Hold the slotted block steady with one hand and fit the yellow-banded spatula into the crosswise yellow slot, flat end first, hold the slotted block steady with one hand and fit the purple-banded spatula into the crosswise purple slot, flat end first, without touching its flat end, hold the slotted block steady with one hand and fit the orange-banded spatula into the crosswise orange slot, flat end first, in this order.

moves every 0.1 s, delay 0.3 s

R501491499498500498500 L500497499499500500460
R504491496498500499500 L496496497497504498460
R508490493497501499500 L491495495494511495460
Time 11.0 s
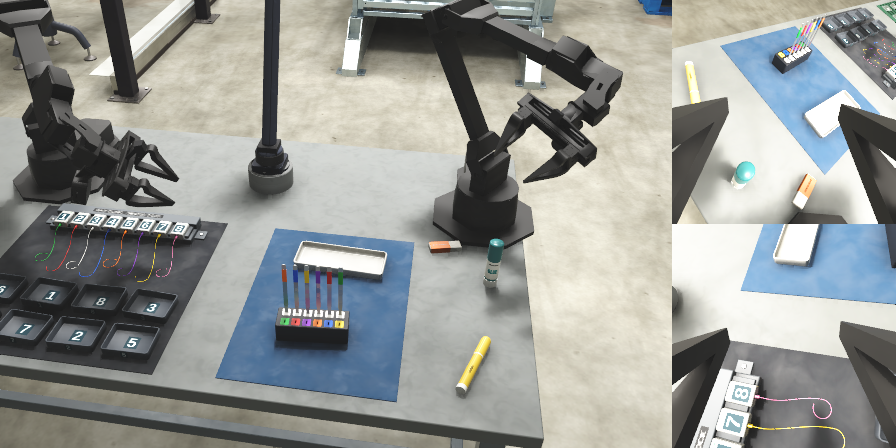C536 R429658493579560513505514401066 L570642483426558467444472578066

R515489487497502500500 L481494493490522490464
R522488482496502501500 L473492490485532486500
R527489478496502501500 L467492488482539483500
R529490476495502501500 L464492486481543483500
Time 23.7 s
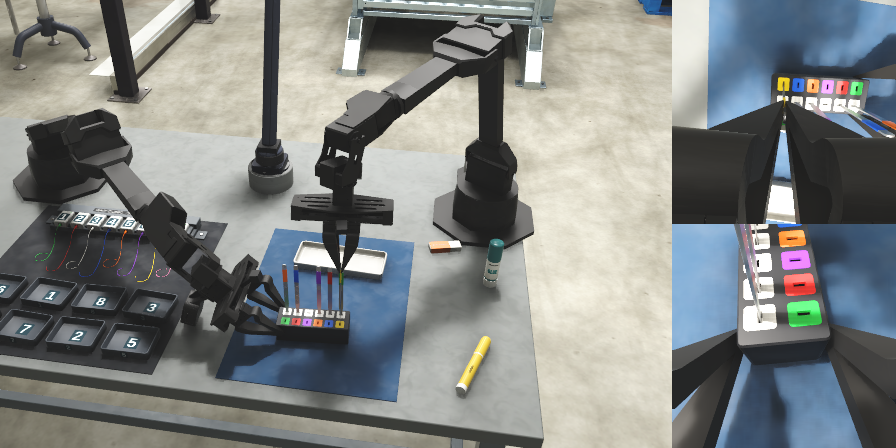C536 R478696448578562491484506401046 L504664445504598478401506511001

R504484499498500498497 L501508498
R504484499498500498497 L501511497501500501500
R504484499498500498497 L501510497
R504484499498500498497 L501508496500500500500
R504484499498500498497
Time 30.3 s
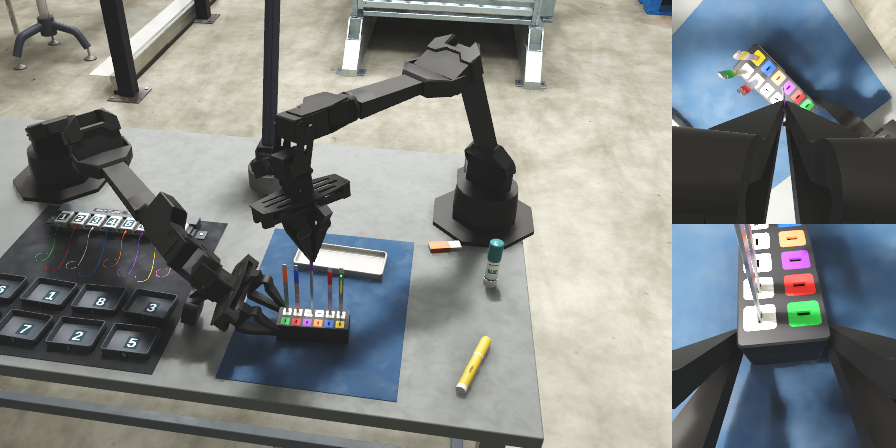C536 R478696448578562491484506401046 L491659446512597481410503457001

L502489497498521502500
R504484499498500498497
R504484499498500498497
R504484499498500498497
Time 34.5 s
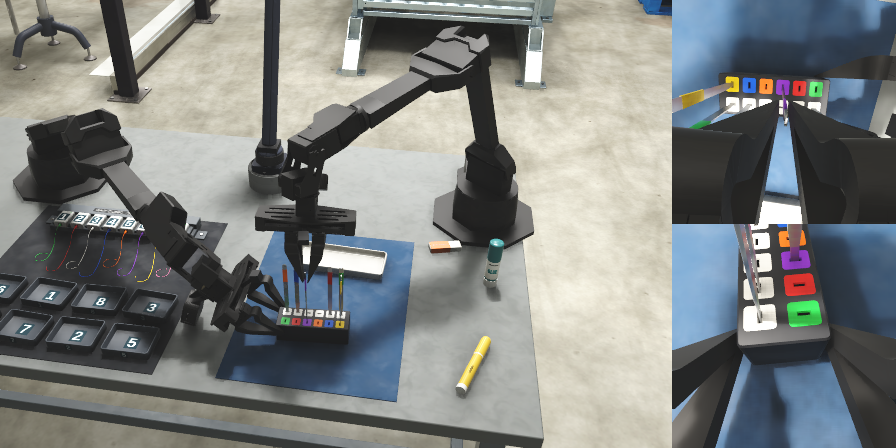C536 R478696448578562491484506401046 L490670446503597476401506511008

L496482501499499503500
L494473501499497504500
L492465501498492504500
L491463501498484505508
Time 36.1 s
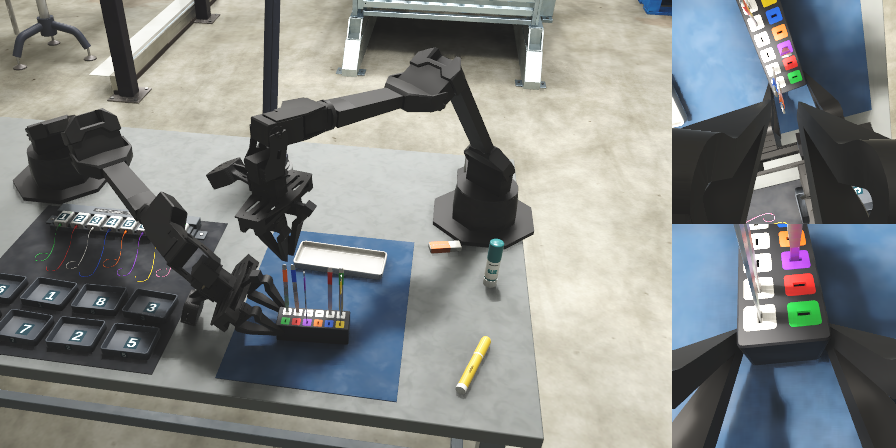C536 R478696448578562491484506401046 L481662451513599492471496405016

hold
hold
L500499500500500501500
L500502501
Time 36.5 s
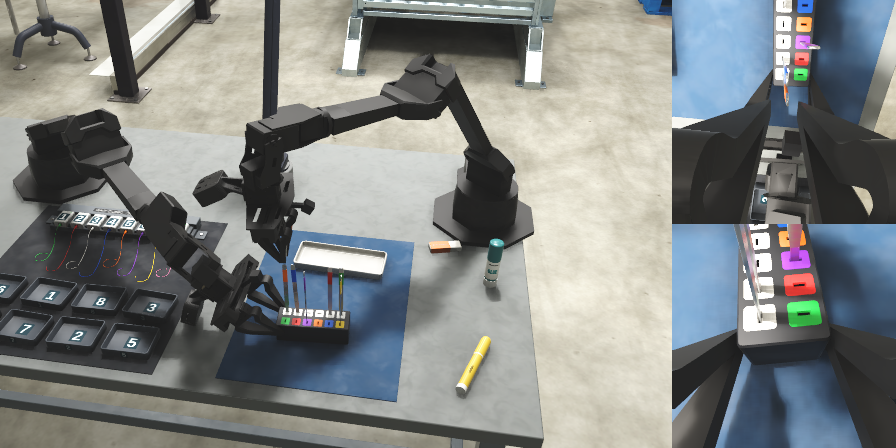C536 R478696448578562491484506401046 L480664451512599495488496401016

L500506502500501501500
L500506501
L500502501
hold
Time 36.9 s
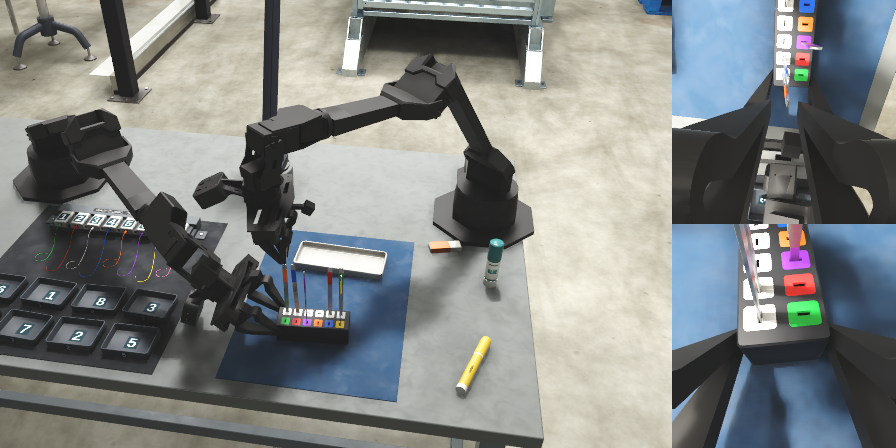C536 R478696448578562491484506401046 L480665451512599495488497401016

hold
L499491500498500502484
L499490500
hold
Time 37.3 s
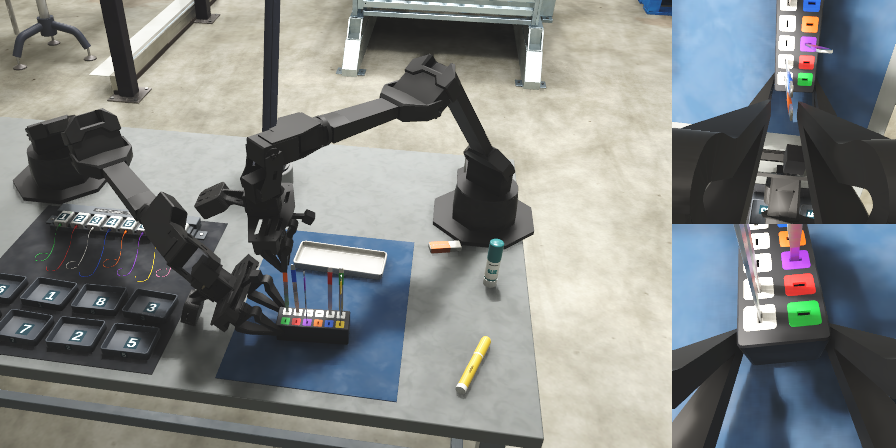C536 R478696448578562491484506401046 L481669452513599496488498401016

hold
hold
hold
L499485498
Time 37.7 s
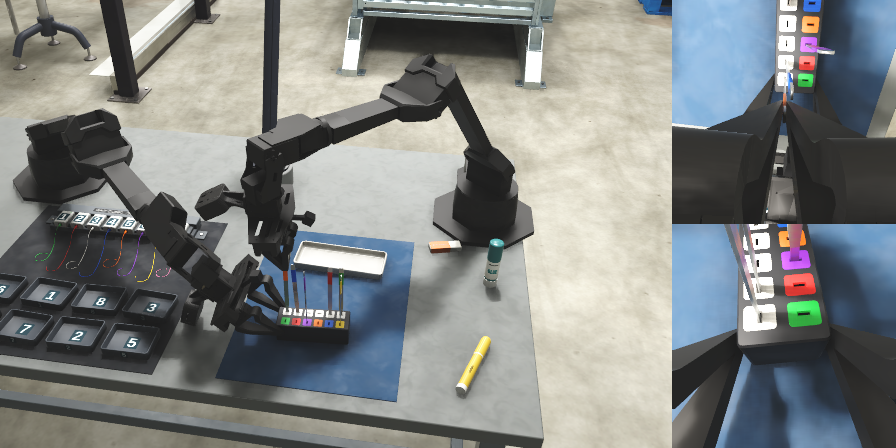C536 R478696448578562491484506401046 L481669451513599496488498401001

L499480497
L499473496
L499468495
L500469495
L500471495
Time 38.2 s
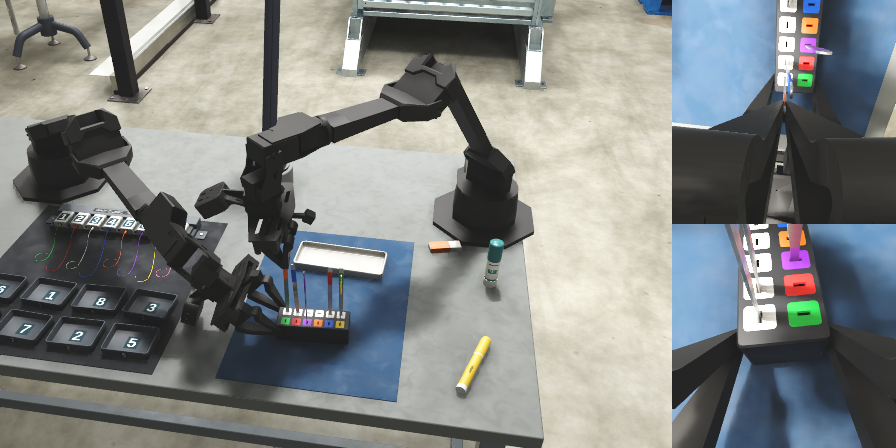C536 R478696448578562491484506401046 L481667451513599496488497401001

L500475492498503502500
L502478489499506502500
L511480489498514502500
L523481491498520501500
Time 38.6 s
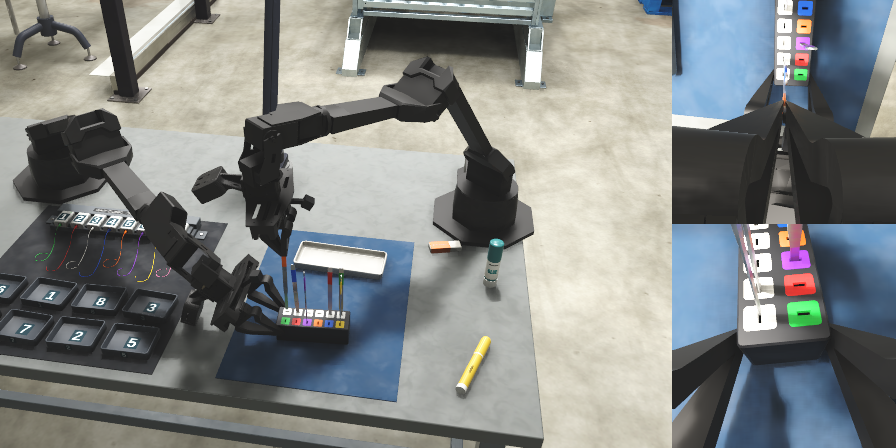C536 R478696448578562491484506401046 L480660451513599496487497401001

L531482493498525501500
L535478496498528502500
L532479496498535502500
L526481495499543501500
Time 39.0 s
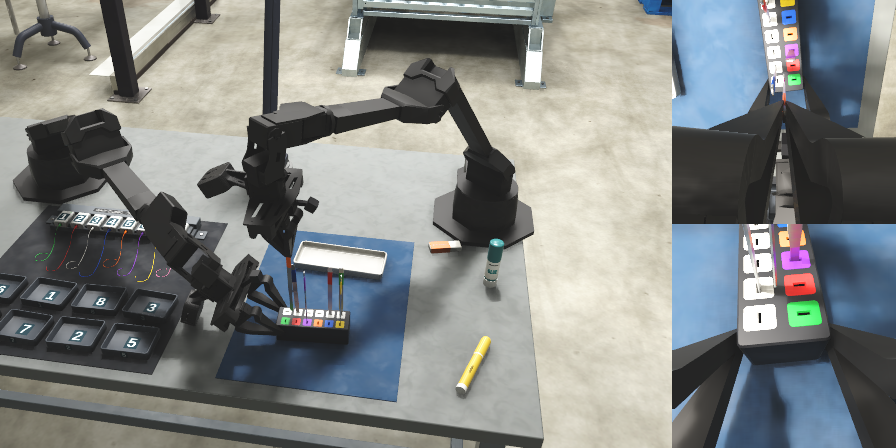C536 R478696448578562491484506401046 L485660448514599495467500406001

L517483495499551501500
R503484499498500498497 L510484495499555501500
R503484499498500498497 L505484495499558501500
R503484499498500498497 L503485494499557501500
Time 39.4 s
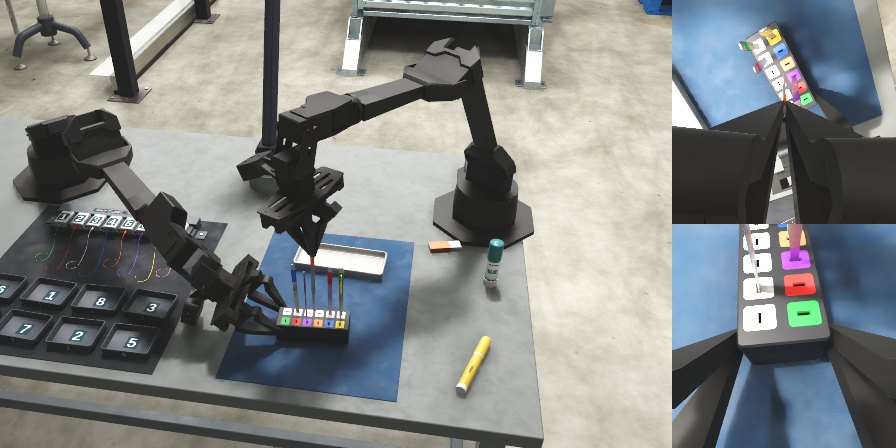C536 R478696448578562491484506401046 L493659447512599491427502431001

R504484499498500498497 L503488495499549501500
R504484499498500498497 L503490496499538501500
L503490498498523502500
hold
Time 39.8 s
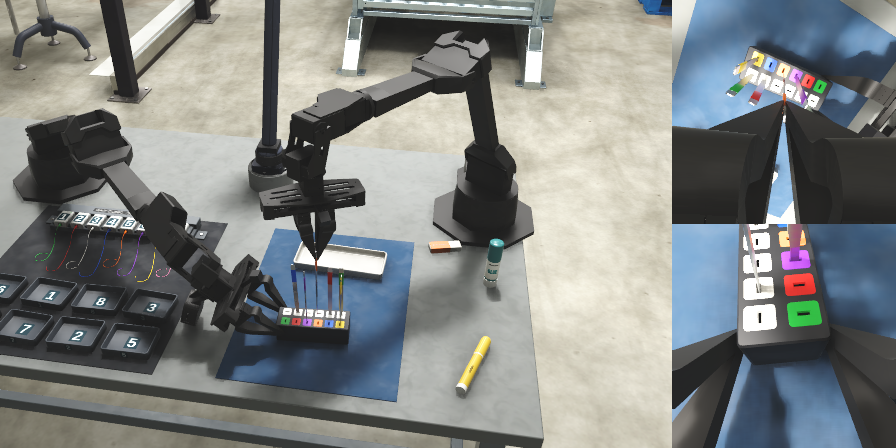C536 R478696448578562491484506401046 L494659446507599488401505490001

hold
hold
L501489500498500503500
L500494500498500502500
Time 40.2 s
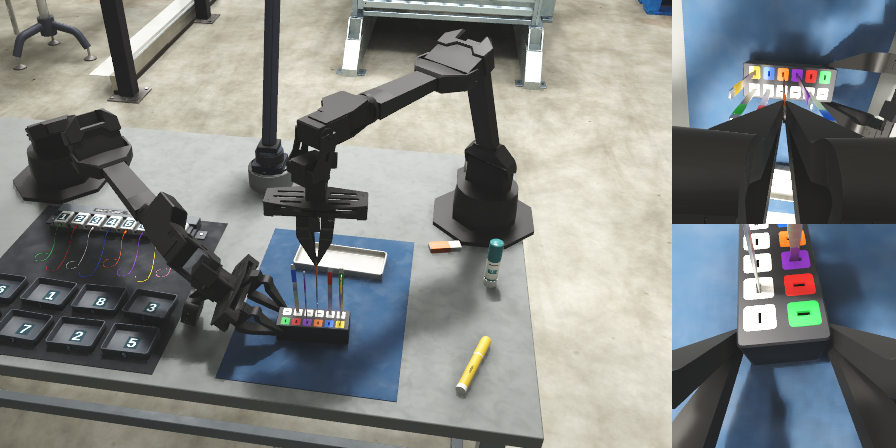C536 R478696448578562491484506401046 L494661446505599488401506510001

L500494500
hold
hold
hold
L501494501499500502500
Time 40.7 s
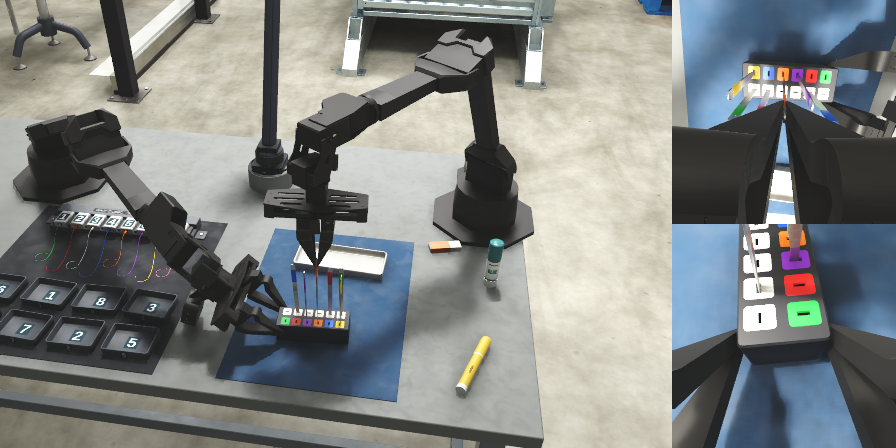C536 R478696448578562491484506401046 L494662446505599488401506510001

L501497501
L501497501
hold
hold
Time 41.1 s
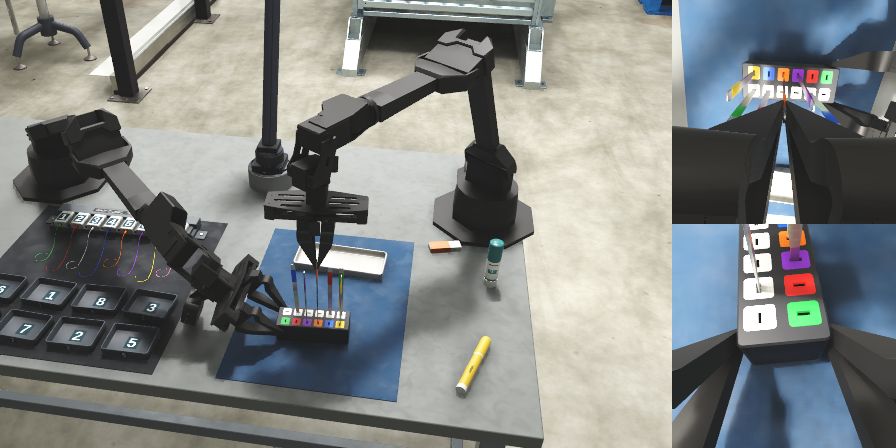C536 R478696448578562491484506401046 L494663446505599489401506511001

L500490499498500502500
L500490499
L500495499498500501500
R503484499498500498497 L500501499
R503484499498500498497 L499505499499501500500
L499508499
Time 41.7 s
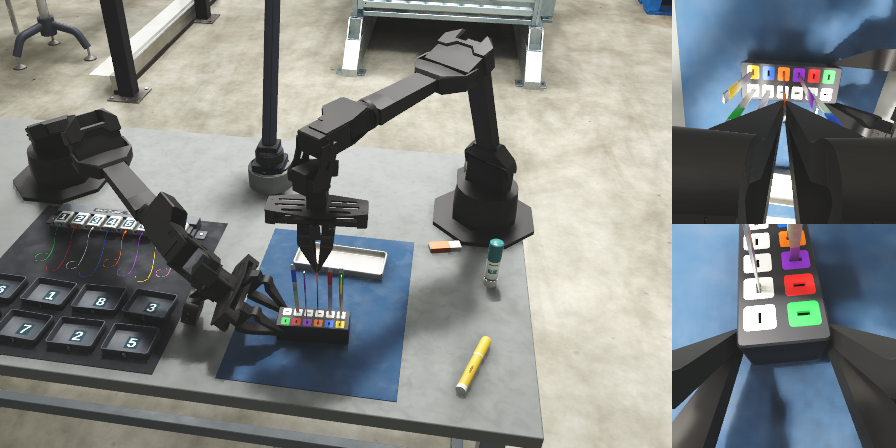C536 R478696448578562491484506401046 L494664446505599489401506511001

R503484499498500498497 L499508499
R503484499498500498497 L499507499
R503484499498500498497 L499503500
L499500500
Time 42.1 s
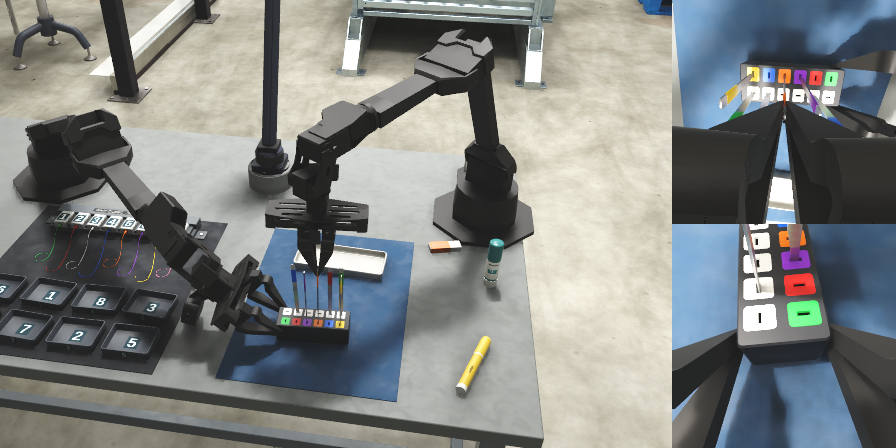C536 R478696448578562491484506401046 L495667446506599489401507511001

hold
hold
R503484499498500498520 L500497500499500501510
L500497500499500501508
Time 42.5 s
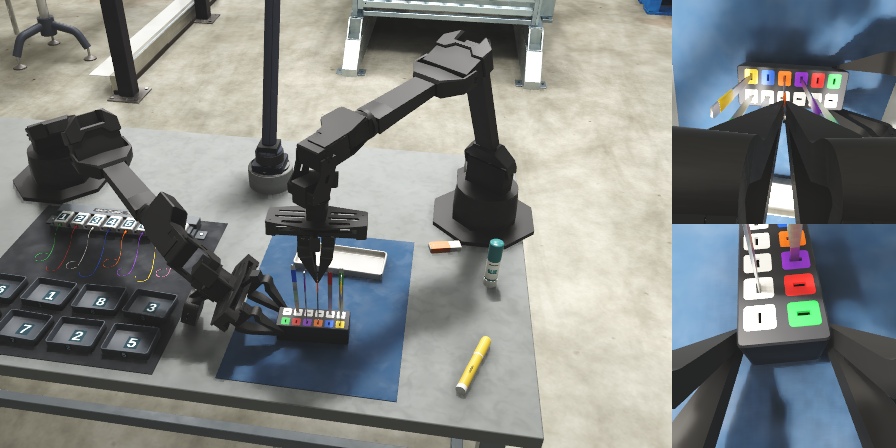C536 R478696448578562491484506401046 L494669446506599488401507512001

hold
hold
R503483499 L499492499
R500478497497500497500 L498479499498500502500
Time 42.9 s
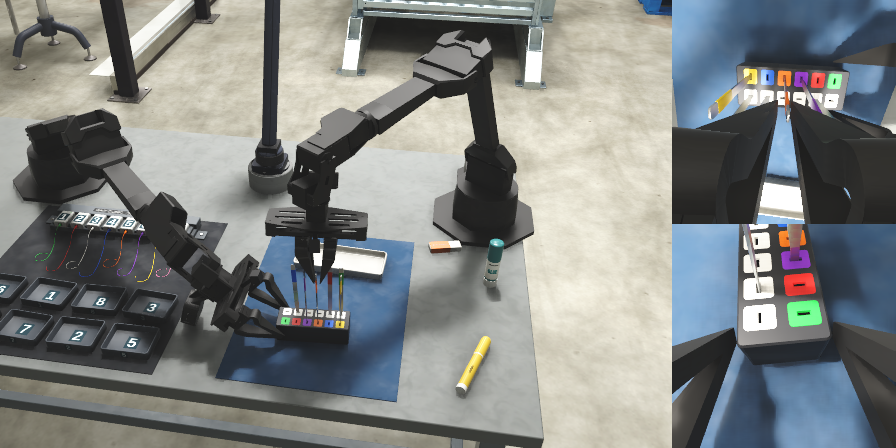C536 R478696448578562491484506401066 L494670446506599489401507512008

R495471496 L497463499497501504500
R488463496496501496500 L496448501495501506500
R482451496 L498439504493502507540
R477443495495501495500 L506442511490501511540
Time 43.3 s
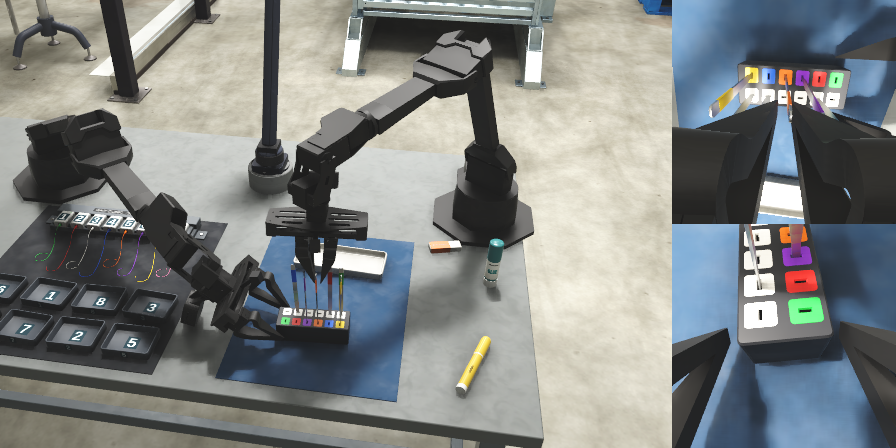C536 R478698449578563492485507401066 L495669446506599489401508512008

R475443497496501496500 L513453517487501514540
R477444498 L519467521484501516540
R479444499 L521476523483501517538
R480444499 L521479524483501517500
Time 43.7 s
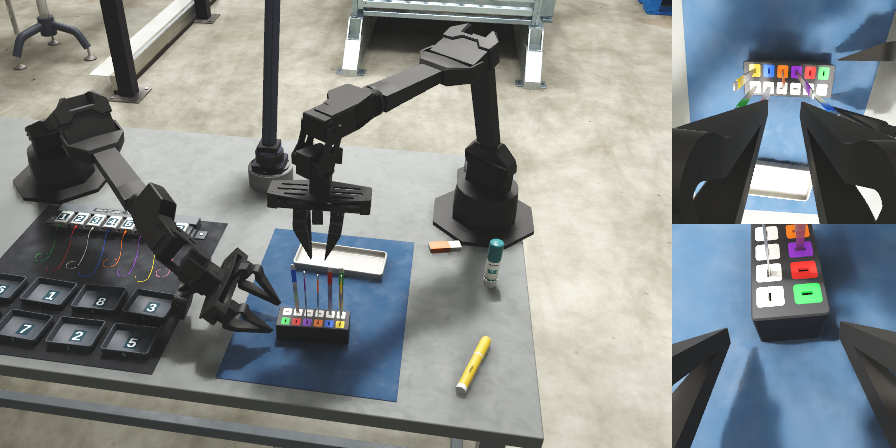C536 R472691449578562492485506401066 L496656448499598483401501512028

R480445499496500497500 L520480524484502517500
R481448498 L518482522485502516500
R483453498 L515484518487502514500
R488460498 L509487512491501510500
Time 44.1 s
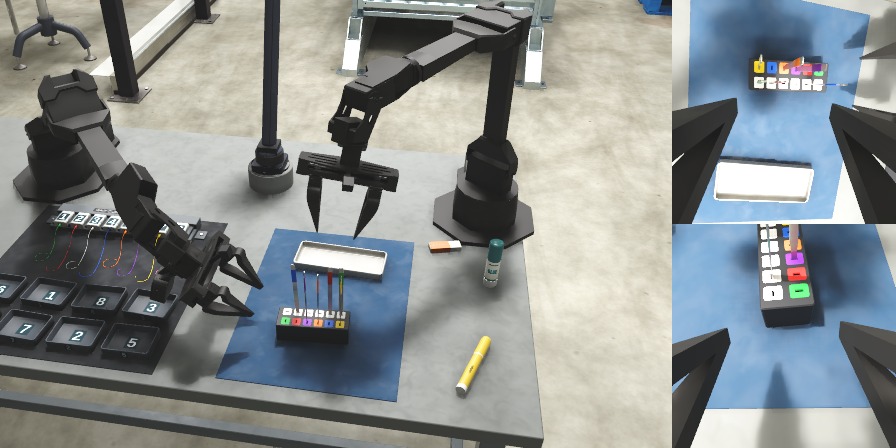C536 R465682450578562492485506401066 L503652455484593467402488514064

L504489507
hold
hold
hold
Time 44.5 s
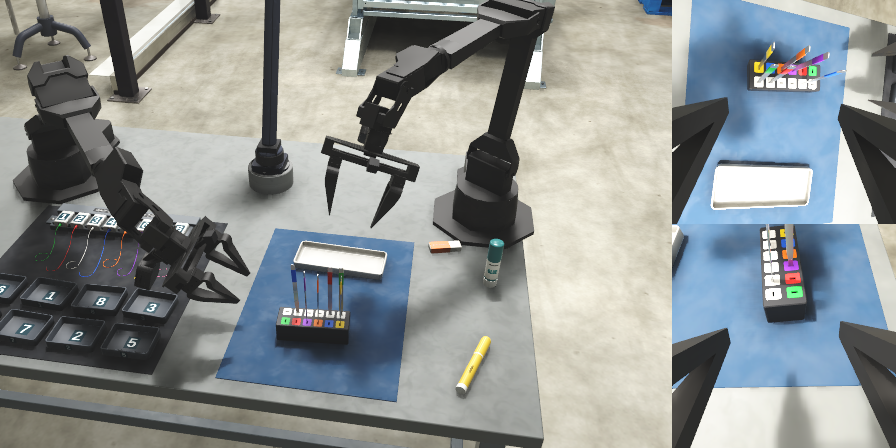C536 R461677450578562492485507401066 L507651459474587459404479517066

hold
hold
hold
hold
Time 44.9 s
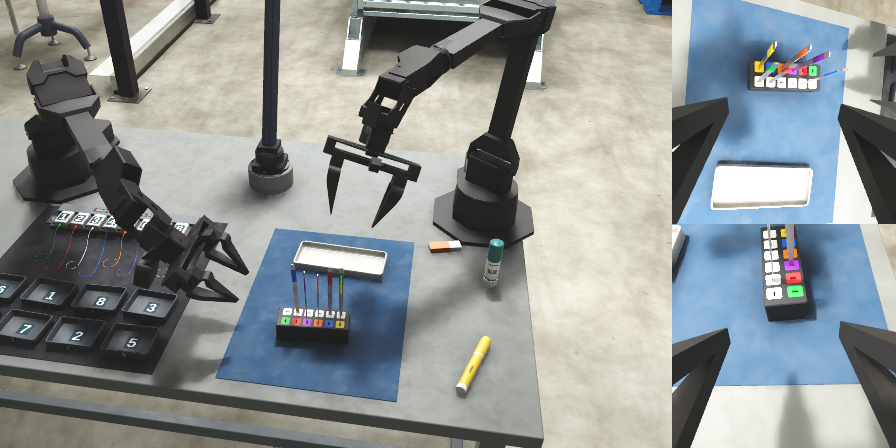C536 R461677451578562492485507401066 L507651460474587459404479517066

hold
hold
hold
hold
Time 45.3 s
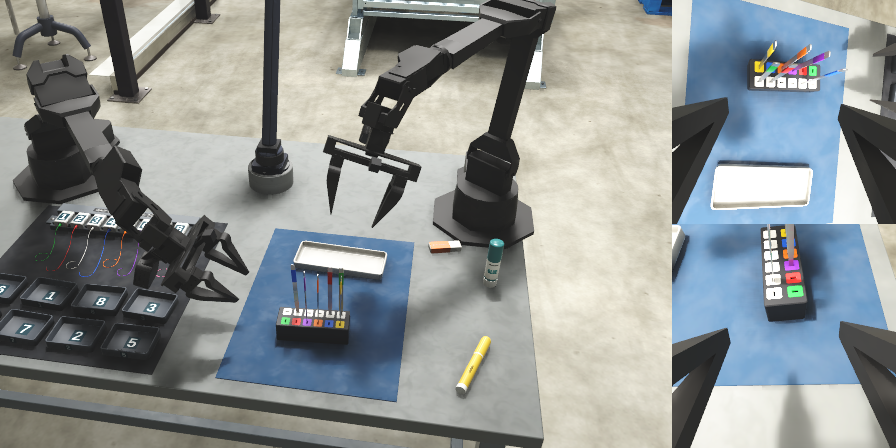C536 R461677451578562492485507401066 L507651460474587459404479517066

done
